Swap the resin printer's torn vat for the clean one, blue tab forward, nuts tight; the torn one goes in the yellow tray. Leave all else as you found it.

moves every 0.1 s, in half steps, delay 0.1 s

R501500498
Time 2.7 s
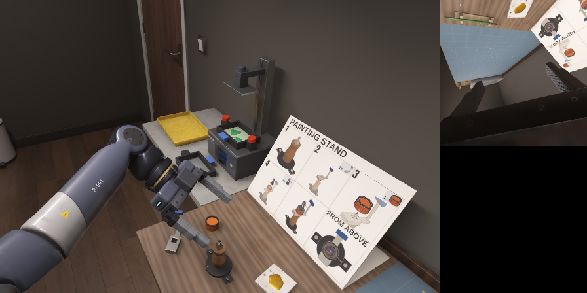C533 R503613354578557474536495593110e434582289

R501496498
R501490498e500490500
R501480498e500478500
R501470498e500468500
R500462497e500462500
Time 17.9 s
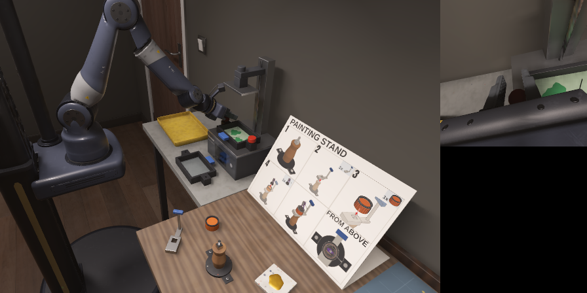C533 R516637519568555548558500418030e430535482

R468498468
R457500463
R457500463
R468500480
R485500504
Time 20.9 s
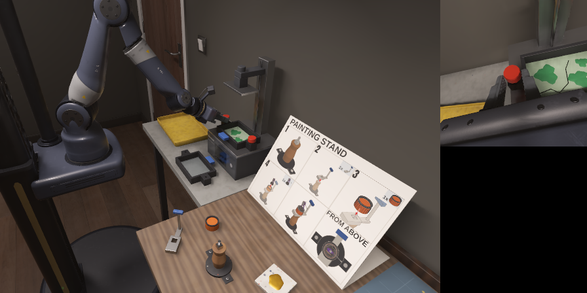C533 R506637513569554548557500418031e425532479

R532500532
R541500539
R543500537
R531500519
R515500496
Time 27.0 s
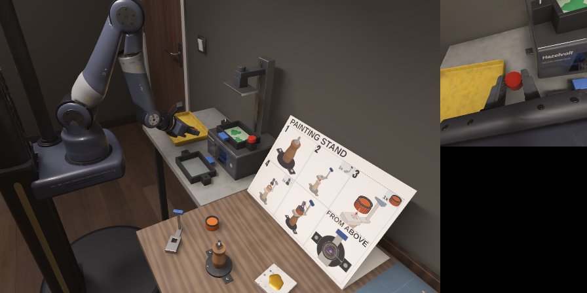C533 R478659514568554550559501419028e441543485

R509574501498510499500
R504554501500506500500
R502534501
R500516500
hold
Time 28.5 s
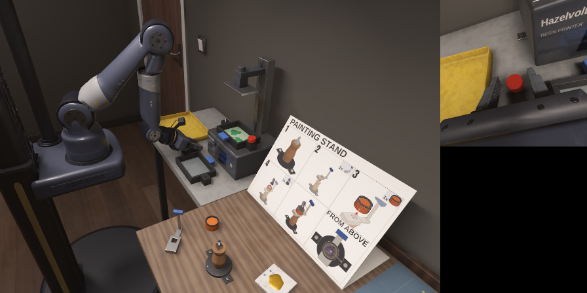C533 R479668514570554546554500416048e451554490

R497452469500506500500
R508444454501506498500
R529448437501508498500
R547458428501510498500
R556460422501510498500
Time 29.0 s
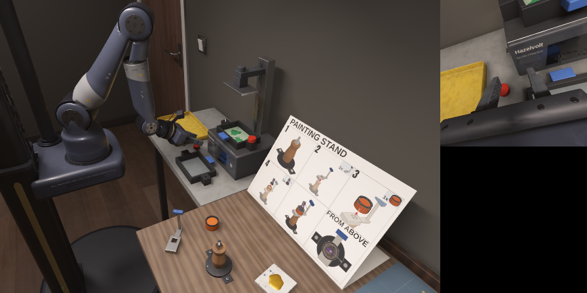C533 R484656500574553541548500412048e439541476

R556462422500508500500
R559462422500508500500
R558462423500510500500
R558462423501510498500
R560460425500510497500
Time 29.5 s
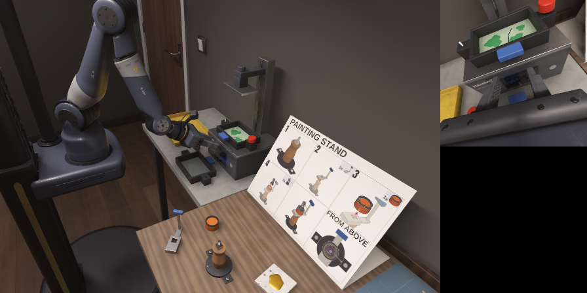C533 R500645479578552535541501409048e429535463

R562462439498510499500
R569464458500510500500
R576468485500510500500
R579472509498508499500
R573480521500506497500
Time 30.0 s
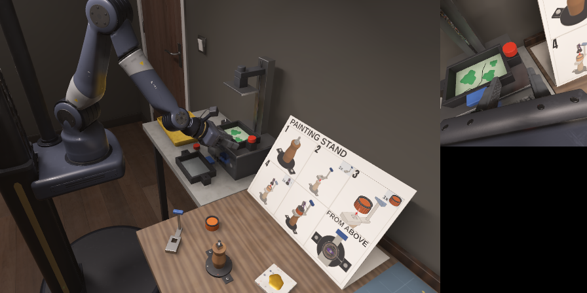C533 R520636471581552528533500406048e429535463

R561492521501504498500
R551504518
R540510516
R523506509
hold
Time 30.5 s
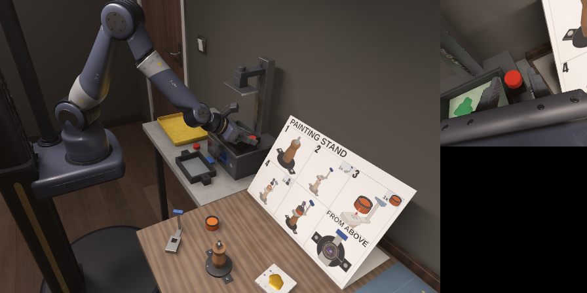C533 R533636475581552527532500405048e436539466

hold
hold
R497500500500500500472
R499502502500498500500
R499502502500484500500
R499500502500470500500
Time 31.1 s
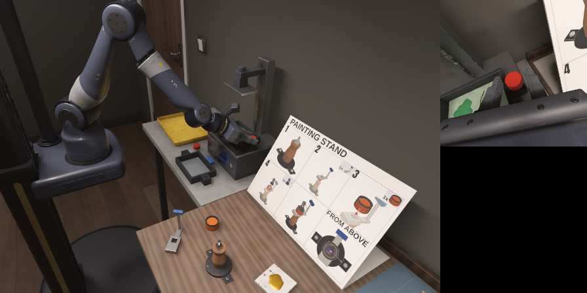C533 R533637475581551529533500406032e437540465

R496500502500462500500
R494500501500464500500
R494500501500478500500
R496500499500492500490
hold
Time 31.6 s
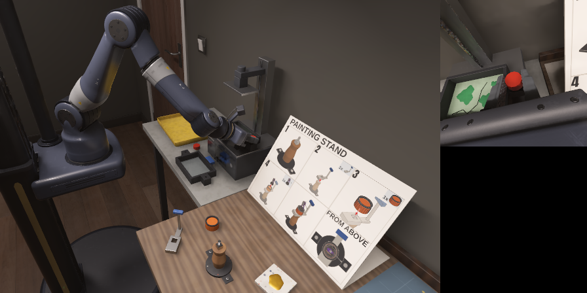C533 R533637476570551549557500418028e439542459

hold
hold
hold
R488500486500500500510
R480498476
R474498482
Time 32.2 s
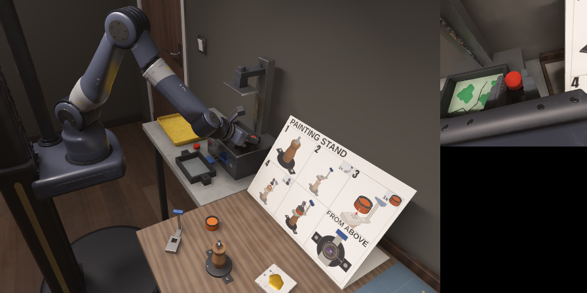C533 R531637473570551549558500418038e438542458

R485496507
R509500526
R532500532500500500492
R542500531
R538500529
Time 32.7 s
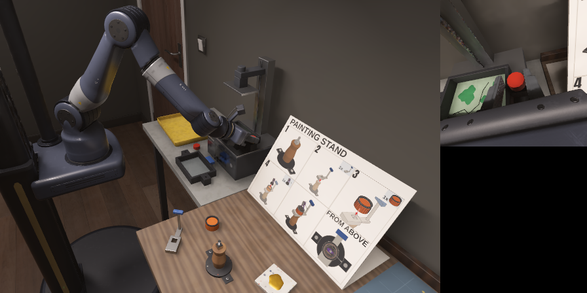C533 R535637478570551549557500418031e440543460

R527500517
R514500498
R489498478
R467496470
R457498460
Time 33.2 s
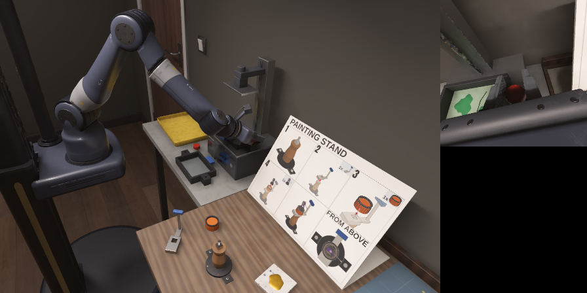C533 R536637478570551550558500418031e441544460

R457498463
R469498481
R483498503
R508500520
R530500531
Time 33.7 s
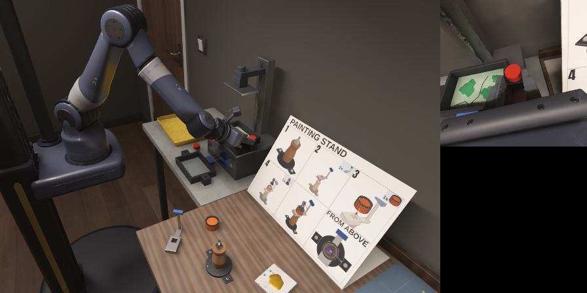C533 R531636474571551549557500418031e438542459

R540502537
R541500536
R529500518
R512500496
R489498478
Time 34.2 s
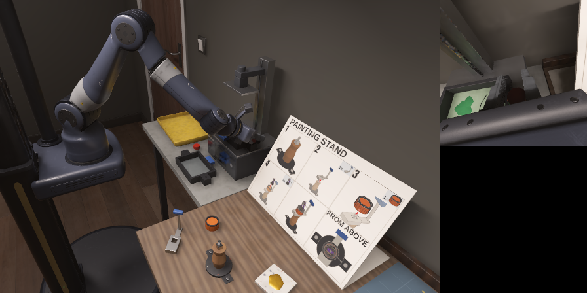C533 R539637480570551550558500418031e443545461

R467498467
R455498459
R456498462
R468498483
R484498501
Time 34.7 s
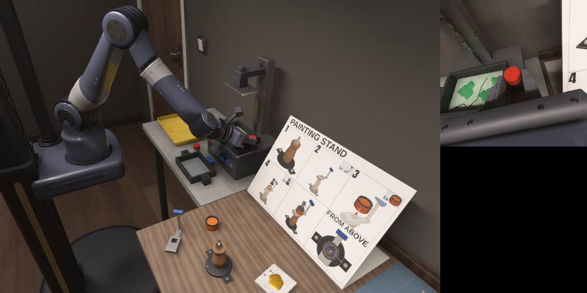C533 R530637473570551550558500418030e438542458

R510498521
R532500532
R543502540
R541502539
R529500518
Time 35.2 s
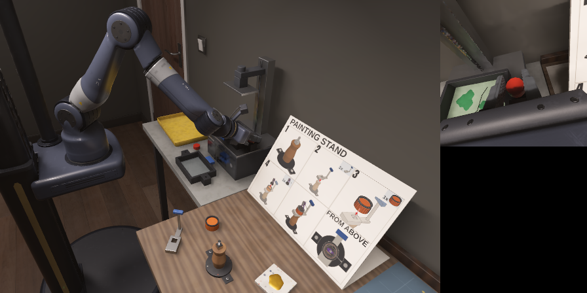C533 R538636479571551549557499418031e441544461

R512500496
R489500478
R467498467
R455496459
R456496462
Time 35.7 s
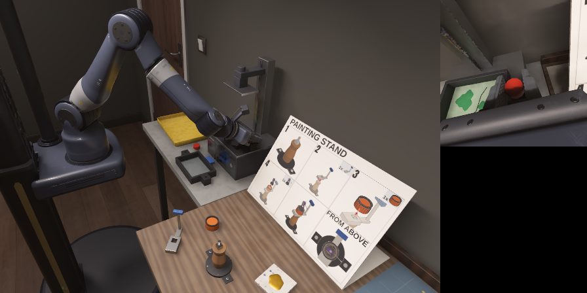C533 R533637476570551550558500419031e440543459

R467496482
R484498501
R511500522
R533500533
R541500539
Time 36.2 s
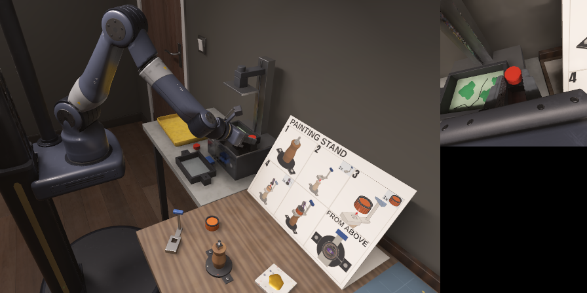C533 R533636476571551549557500418031e439542459

R543500537
R531500519
R514500498
R487498476
R465498466
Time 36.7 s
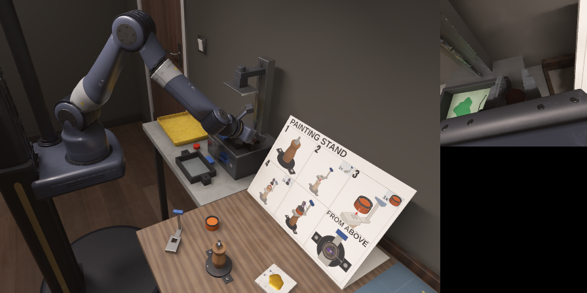C533 R539637479570551550558500419031e442545461

R454498458
R456498462
R465498480
R484498501
R511500522
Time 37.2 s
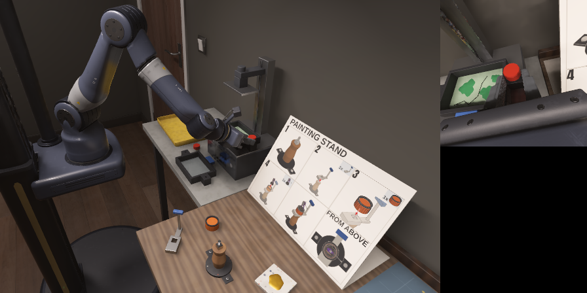C533 R529636474570551549558500418030e437541458

R535500534
R543500540
R543500537
R531500519
R514500498
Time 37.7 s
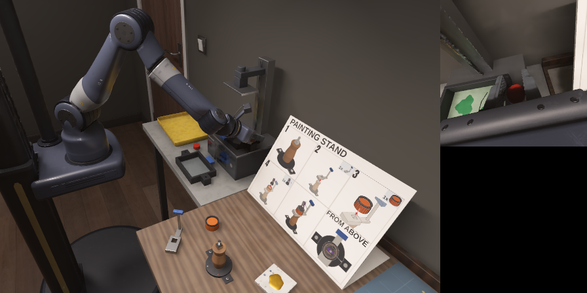C533 R539637481570551549558500418030e442545462

R487498476
R464498465
R452498457
R456498462
R468496483
